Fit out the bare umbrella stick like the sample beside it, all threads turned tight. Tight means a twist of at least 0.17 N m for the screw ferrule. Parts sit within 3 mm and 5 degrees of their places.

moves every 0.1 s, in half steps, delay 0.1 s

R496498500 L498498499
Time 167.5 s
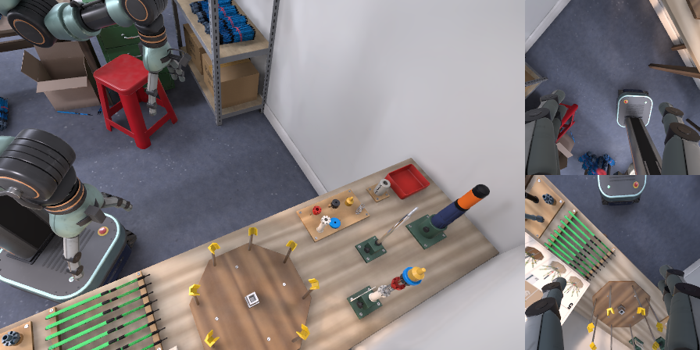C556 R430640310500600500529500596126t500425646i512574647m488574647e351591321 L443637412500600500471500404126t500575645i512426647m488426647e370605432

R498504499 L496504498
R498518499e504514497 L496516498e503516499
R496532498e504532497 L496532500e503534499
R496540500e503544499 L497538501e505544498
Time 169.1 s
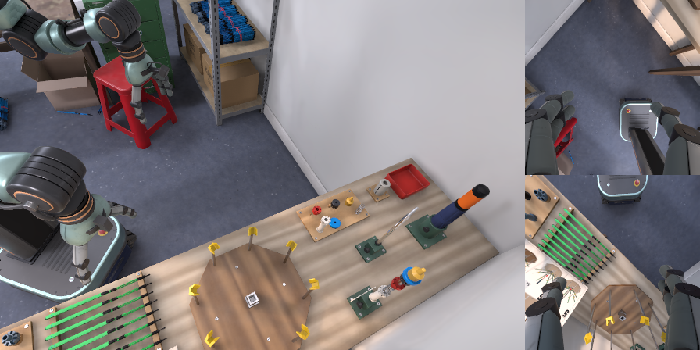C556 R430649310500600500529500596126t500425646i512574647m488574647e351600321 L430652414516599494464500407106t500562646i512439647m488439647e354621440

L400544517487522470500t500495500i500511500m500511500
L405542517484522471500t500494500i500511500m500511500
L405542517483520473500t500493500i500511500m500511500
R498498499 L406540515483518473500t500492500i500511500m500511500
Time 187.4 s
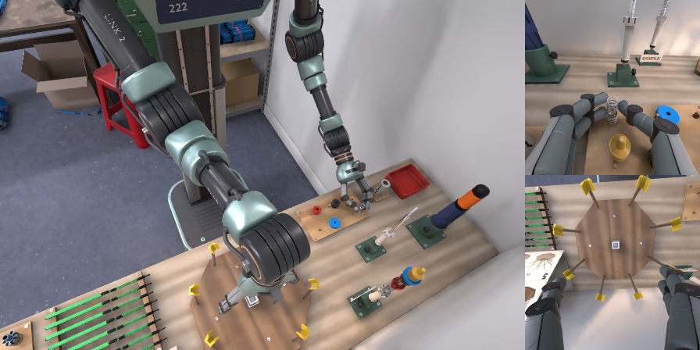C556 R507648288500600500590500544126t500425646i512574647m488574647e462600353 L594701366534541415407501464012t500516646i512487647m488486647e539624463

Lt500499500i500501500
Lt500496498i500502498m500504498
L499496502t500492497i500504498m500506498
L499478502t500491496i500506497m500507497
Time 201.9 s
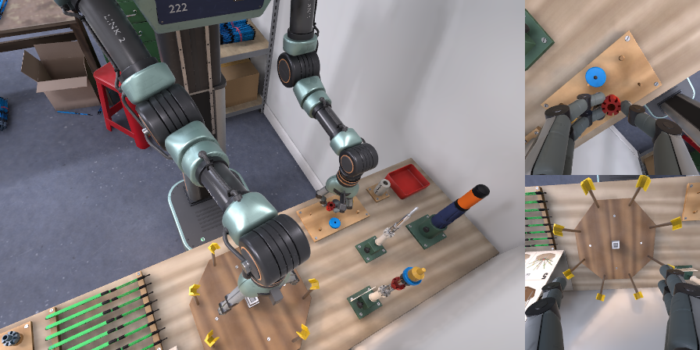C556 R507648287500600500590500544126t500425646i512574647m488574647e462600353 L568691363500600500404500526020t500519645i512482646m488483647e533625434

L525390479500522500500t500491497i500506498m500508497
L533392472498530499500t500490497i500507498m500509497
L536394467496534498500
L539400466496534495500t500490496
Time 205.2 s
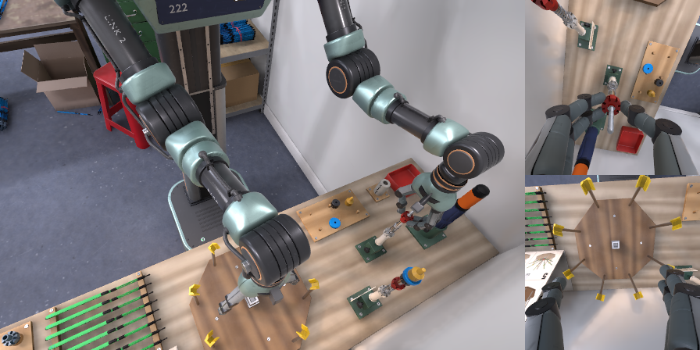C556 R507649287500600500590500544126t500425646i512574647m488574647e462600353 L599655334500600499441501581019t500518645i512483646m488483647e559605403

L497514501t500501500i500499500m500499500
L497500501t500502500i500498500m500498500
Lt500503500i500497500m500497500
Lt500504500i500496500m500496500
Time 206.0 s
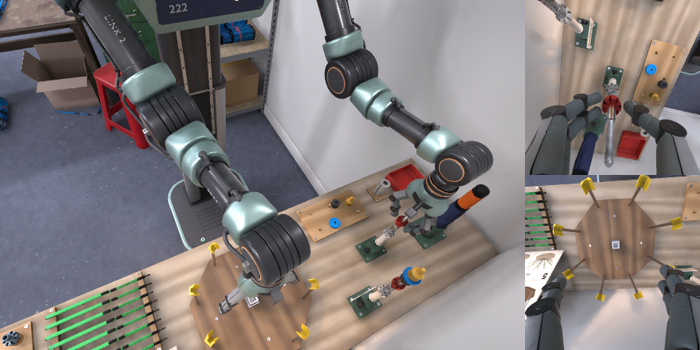C556 R507649287500600500590500544126t500425646i512574647m488574647e462600353 L599660334501600499441501581031t500525645i512477646m488477647e559606404

L500494504
L513480514
L526464528
L530460555
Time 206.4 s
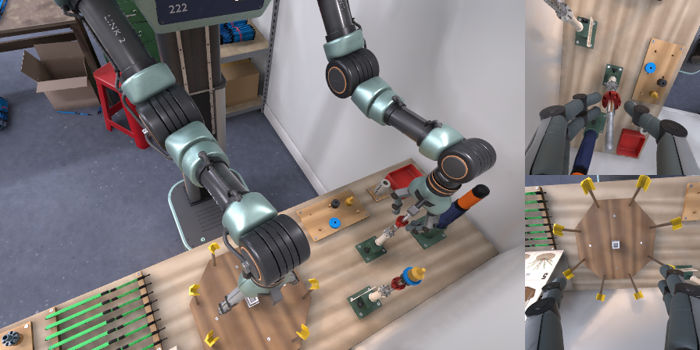C556 R507649287500600500590500544126t500425646i512574647m488574647e462600353 L601657335501600499441501581032t500525645i512477646m488476647e559606404

L520474577t500501500i500498501m500499500
L494508583
L464544576
L443568565
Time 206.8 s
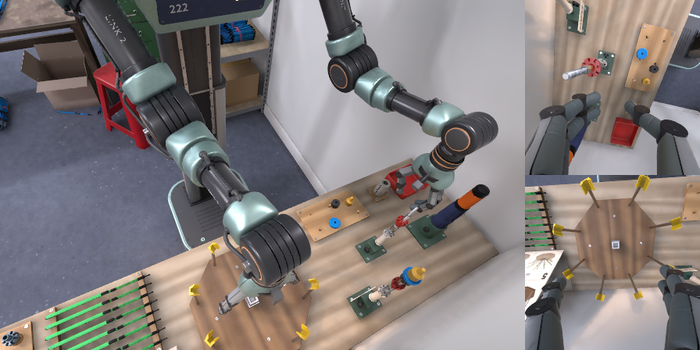C556 R508648287500600500590500544126t500425646i512574647m488574647e462600353 L603656350501600499441502581033t500526646i512475647m488475647e563611416

L438576557
L435580549502500501500
L434582546
L437580541
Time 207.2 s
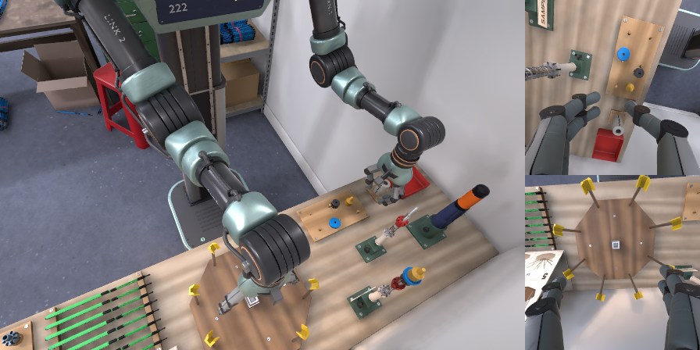C556 R507648287500600500590500544126t500425646i512574647m488574647e462600353 L591672361500600499441501581034t500526646i512475647m488475647e555620431

L437582541
L443574535
L452562526
L467544519
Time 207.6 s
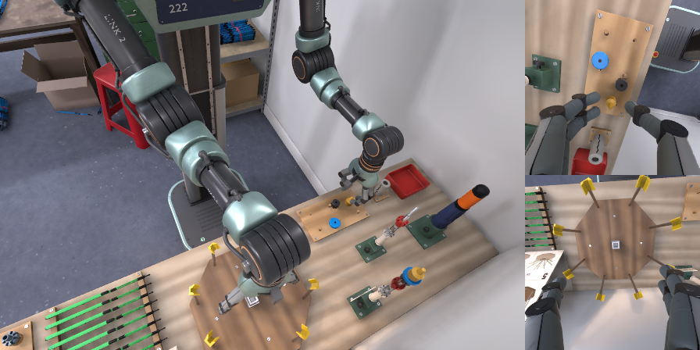C556 R507648287500600500590500544126t500425646i512574647m488574647e462600353 L578689369500600499441501581034t500526646i512475647m488475647e541625440

L479530514
L488516505500500500500
L494508503
hold
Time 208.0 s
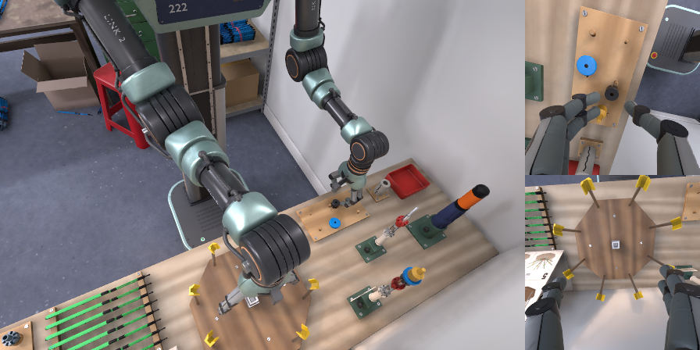C556 R507649287500600500590500544126t500425646i512574647m488574647e462600353 L575694371500600500441500581034t500526646i512475647m488475647e539626442

hold
hold
L499522502
L499546502502500501500t500499500i500502500m500501500
L497554501t500496499i500504499m500504499
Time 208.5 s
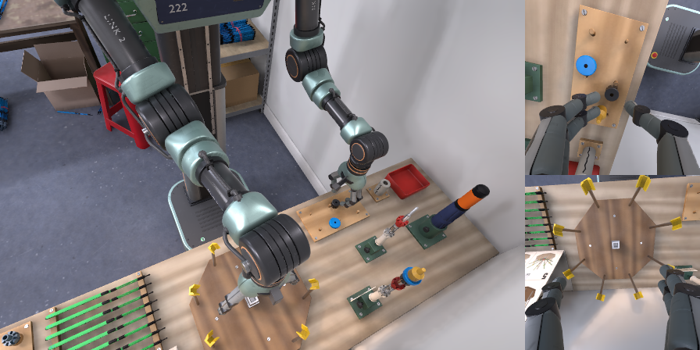C556 R507648287500600500590500544126t500425646i512574647m488574647e462600353 L576696371500600500441500581034t500526646i512475647m488475647e539626441

L500546500t500497500m500504500
L499530502t500495500i500506500m500505500
L497514501t500496500m500505500
L497502501t500496500i500504500m500505500
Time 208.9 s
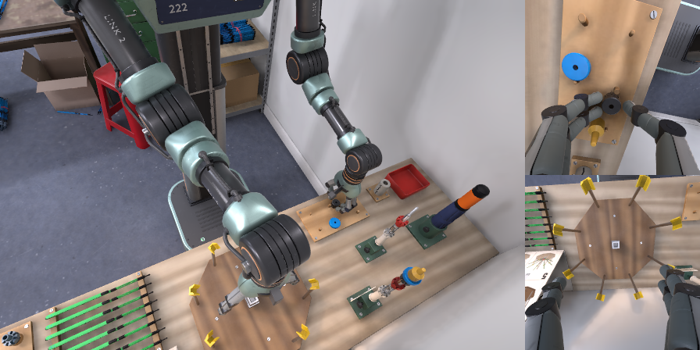C556 R507649287500600500590500544126t500425646i512574647m488574647e462600353 L576706371500600501441499581025t500522645i512480647m488479647e539625438

Lt500495500i500505500m500505500
Lt500501500i500506500m500501500
Lt500498499i500502499m500502499
Lt500494498i500505498m500505498
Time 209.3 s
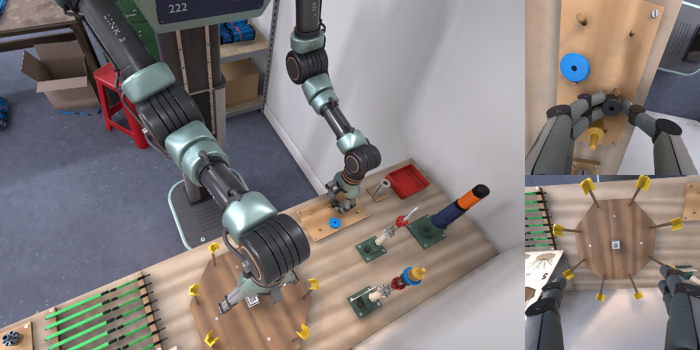C556 R507649287500600500590500544126t500425646i512574647m488574647e462600353 L575706371500600501441499581021t500520646i512482647m488482647e539625438

Lt500489496i500505497m500507497
L499494502t500492497m500505498
L499478502t500492497
L501458498m500505499
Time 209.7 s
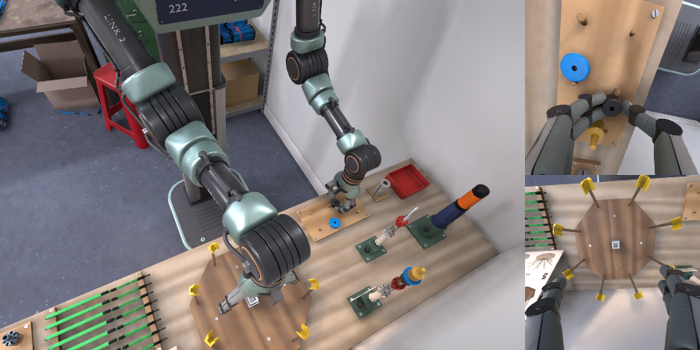C556 R507649287500600500590500544126t500425646i512574647m488574647e462600353 L576706371500600501441499581019t500519645i512483646m488483646e539625438

L505430491
L511408483i500506498m500506498
L517396473i500507498
L521394466t500491497m500507498
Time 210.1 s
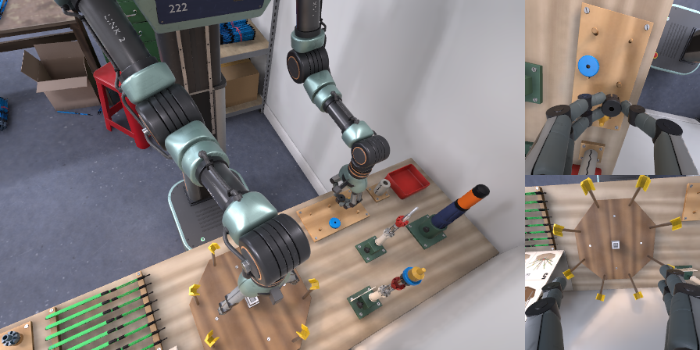C556 R507648287500600500590500544126t500425646i512574647m488574647e462600353 L577693369500600500441500581019t500519645i512483646m488483647e540625439

L523394460498500499500t500490497i500508498m500508498
L526392460496500498500
L527394458495500497500m500508497
L528396456493500496500
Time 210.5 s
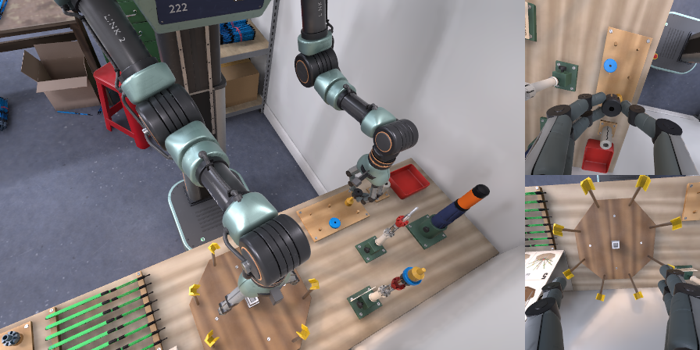C556 R507649287500600500590500544126t500425646i512574647m488574647e462600353 L582672361500600499441501581019t500519645i512483647m488483647e546623433

L528400456491500495500
L530398453488500493500
L532404449488500493500
L536406445489500494500
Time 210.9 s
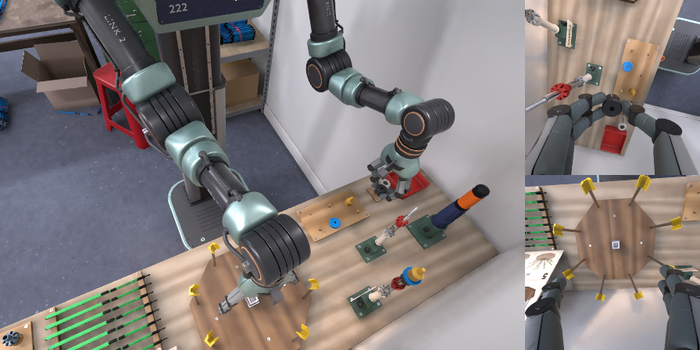C556 R507649287500600500590500544126t500425646i512574647m488574647e462600353 L589649350504600491441510580018t500519645i512483647m488484646e554617421

L536422445502500501500
L535440446512500507500
L526468455518500509500
L518492466517500507500
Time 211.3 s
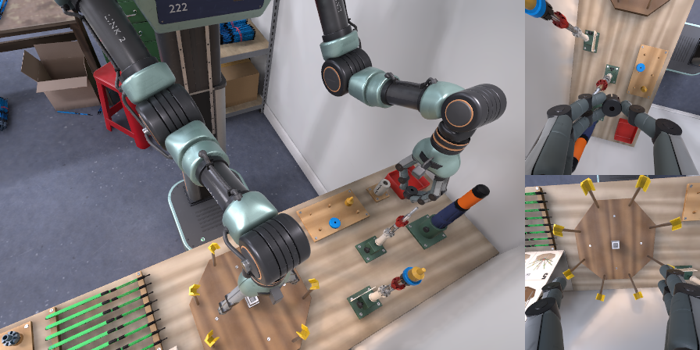C556 R507648287500600500590500544126t500425646i512574647m488574647e462600353 L596635340503600493441508580018t500519645i512483647m488484646e560609409

L511504479
L506506489502500501500
L502504496
L501502498
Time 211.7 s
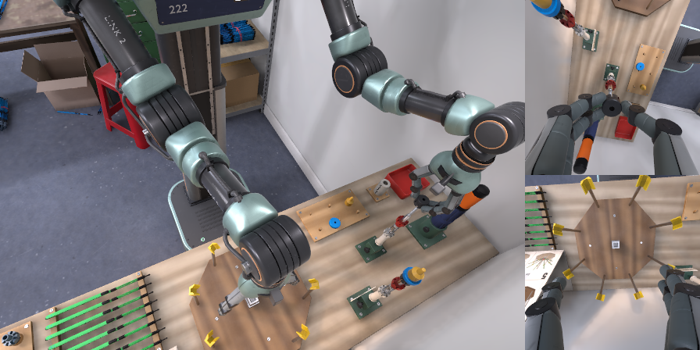C556 R507649287500600500590500544126t500425646i512574647m488574647e462600353 L599635334500600501441499581018t500519645i512483647m488484646e562602401

hold
hold
hold
hold
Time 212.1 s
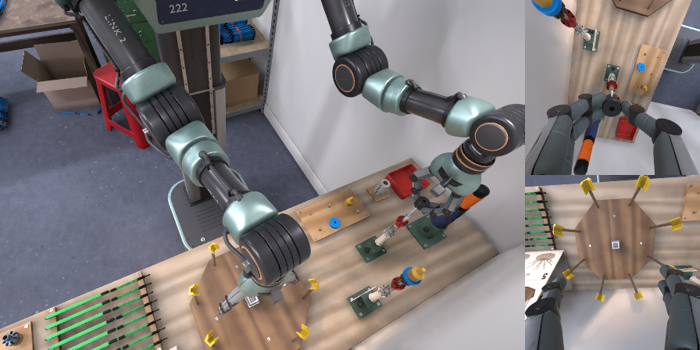C556 R507649287500600500590500544126t500425646i512574647m488574647e462600353 L599636334500600500441500581018t500519645i512483647m488484646e562601400

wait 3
L498498504
hold
L496496503
L496496503
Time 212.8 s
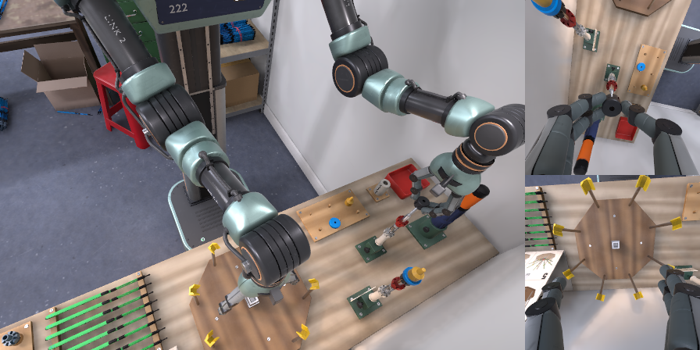C556 R507649287500600500590500544126t500425646i512574647m488574647e462600353 L599636334500600500441500581018t500519645i512483647m488484646e562601400

hold
L497500501
L497504501502500501500
L496508500
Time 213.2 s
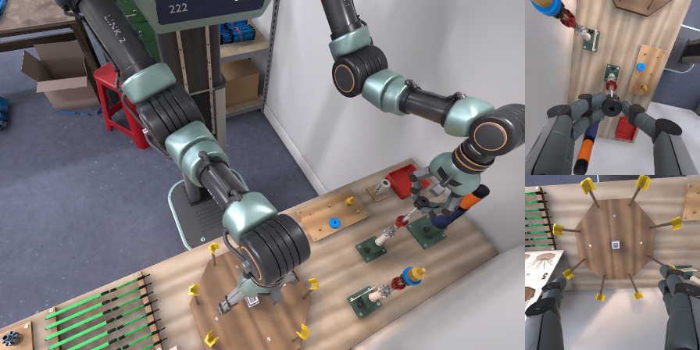C556 R507648287500600500590500544126t500425646i512574647m488574647e462600353 L599637334500600501441499581018t500519645i512483647m488484646e562601400

L497510501
L497510501
L499510502
L496508503
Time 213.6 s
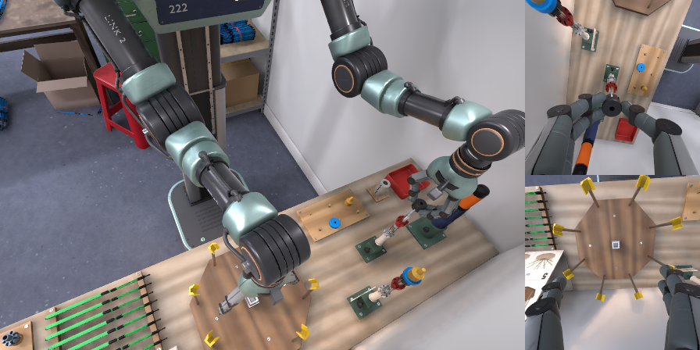C556 R507649287500600500590500544126t500425646i512574647m488574647e462600353 L599639334499600501441499581018t500519645i512483647m488484646e561602400

L496510503
L497508501
L497510501
L496510503
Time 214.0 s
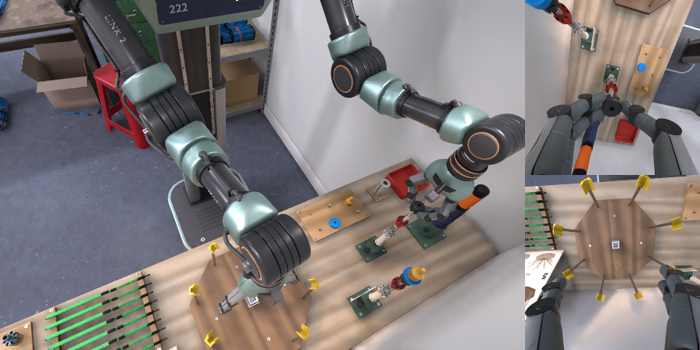C556 R507649287500600500590500544126t500425646i512574647m488574647e462600353 L599641334499600501441499581018t500519645i512483647m488484646e561602401

L496510503
L496510503
L497508501
L497508501
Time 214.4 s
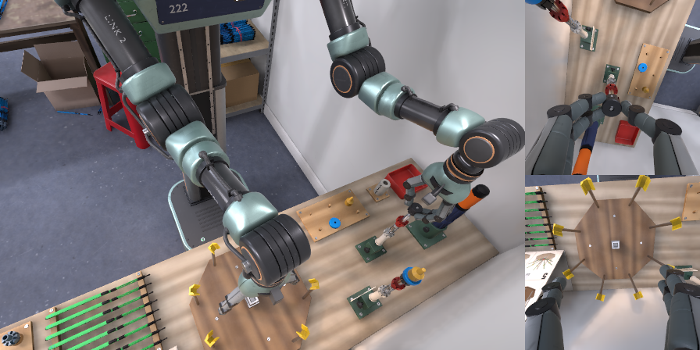C556 R507649287500600500590500544126t500425646i512574647m488574647e462600353 L599644334499600501441499581018t500519645i512483647m488484646e561603401

L497508501
L496510503
L496510503
L496508503
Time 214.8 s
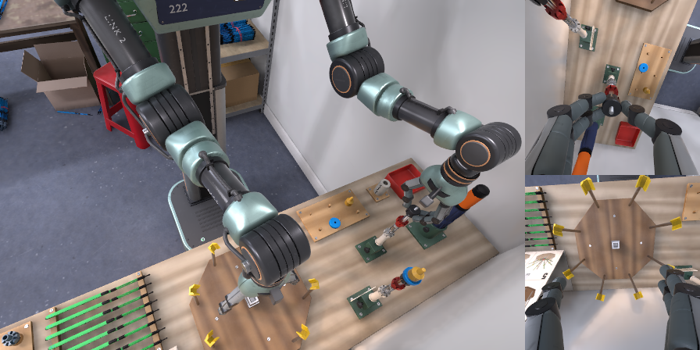C556 R507649287500600500590500544126t500425646i512574647m488574647e462600353 L599646334499600501441499581018t500519645i512483647m488484646e560603401

L497508501
L497506501t500494498i500505499m500504499
Lt500499500i500501500m500501500
Lt500501500i500499500m500499500
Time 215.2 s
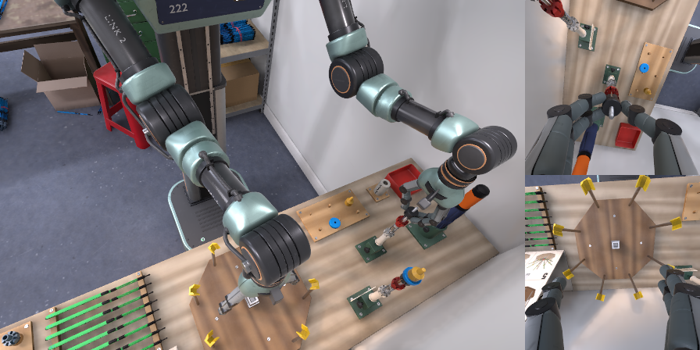C556 R507649287500600500590500544126t500425646i512574647m488574647e462600353 L599648334499600501441499581019t500519645i512483647m488483646e560603402

Lt500503500i500497500m500497500
Lt500504500i500496500m500496500
Lt500505500i500494500m500494500
Lt500503500
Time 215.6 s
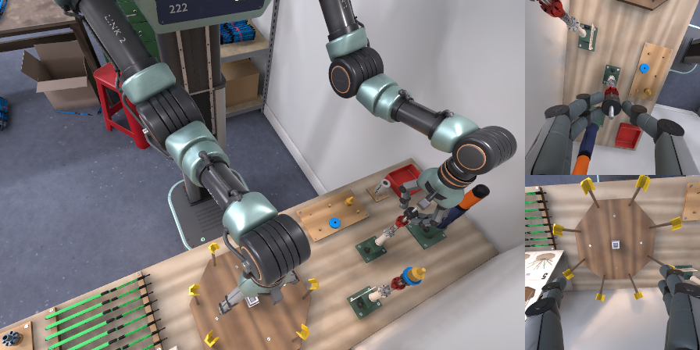C556 R507649287500600500590500544126t500425646i512574647m488574647e462600353 L599648334499600501441499581027t500523646i512479647m488479647e560603402

L498498504t500502500
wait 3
Li500500499
hold
hold
L497478501493500496500
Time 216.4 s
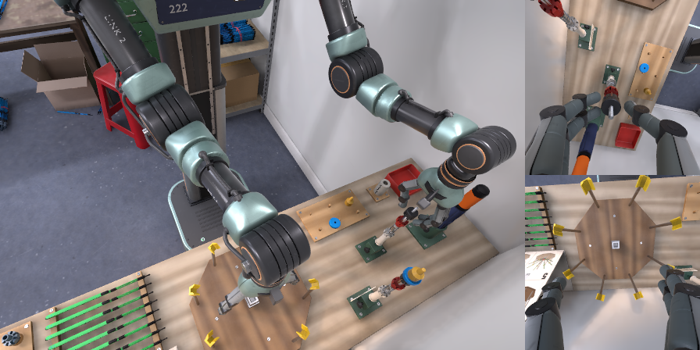C556 R507649287500600500590500544126t500425646i512574647m488574647e462600353 L599648334499600501441499581032t500525646i512476646m488476647e560603402

L495458504484500492500
L486432513479500489500
L474426523481500490500t500504500i500496500m500496500
L453466536488500493500t500506500i500495500m500494500
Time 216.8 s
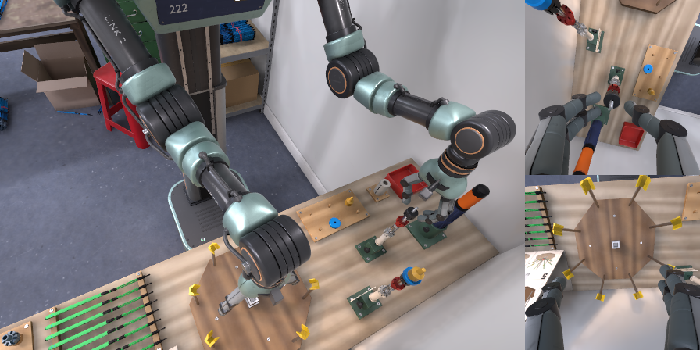C556 R507649287500600500590500544126t500425646i512574647m488574647e462600353 L598641335504600492441509580032t500525646i512476646m488476647e559607406

L436524547498500499500t500505500m500495500
L433568548507500504500
L439586542511500506500
L450594534512500507500
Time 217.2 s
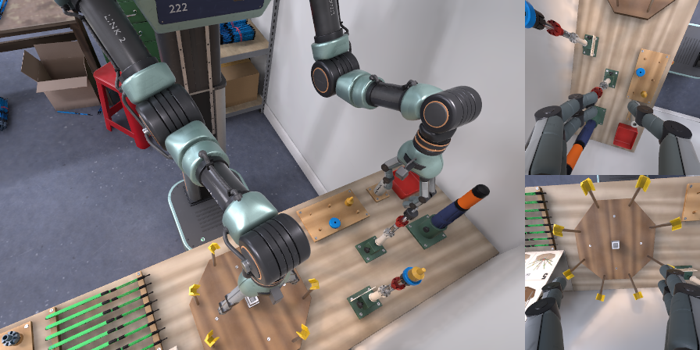C556 R507648287500600500590500544126t500425646i512574647m488574647e462600353 L588642343506599488441513580042t500530646i512471646m488471647e552616415

L453598532514500508500
L459602530513500505500
L463602528509500505500
L469606524505500503500
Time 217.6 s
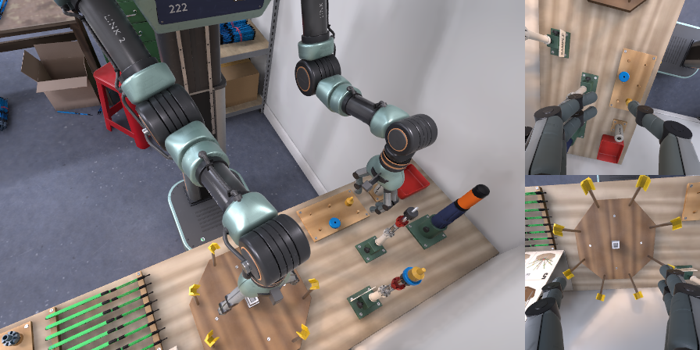C556 R507649287500600500590500544126t500425646i512574647m488574647e462600353 L578665350502600498441502581043t500531646i512471646m488471647e541621422

L473606520
L482596513
L491582509500500500500
L495558504
